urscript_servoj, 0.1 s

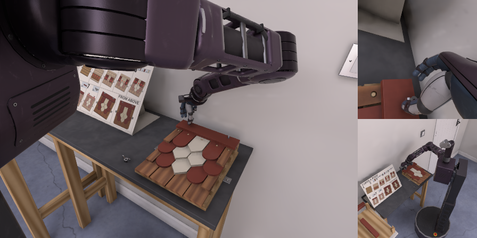R joints 75 52 -109 87 65 -24 24, 542 -215 80, 0 0 -100, 88 47 0, 45, tips 12 10 104, 20 68 105, 5 68 105, -9 33 56, -19 33 49. Torso joints 767. Base. Camera -153 -272 475, 86 11 -50, 16 -98 6
servoj([1.3144, 0.9100, -1.8998, 1.5255, 1.1261, -0.4189, 0.4264])
rq_move(112)
set_thumb([0.012, 0.010, 0.104])
set_index([0.020, 0.068, 0.105])
set_middle([0.005, 0.068, 0.105])
set_ring([-0.009, 0.033, 0.056])
set_little([-0.019, 0.033, 0.049])
set_torso([0.767])
set_base([0.000, 0.000, 0.0000])

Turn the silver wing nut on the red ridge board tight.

servoj([1.3090, 0.8868, -1.8874, 1.5159, 1.1047, -0.4301, 0.4518])
rq_move(114)
set_thumb([0.012, 0.010, 0.105])
set_little([-0.018, 0.033, 0.049])
set_base([0.000, 0.000, 0.0001])
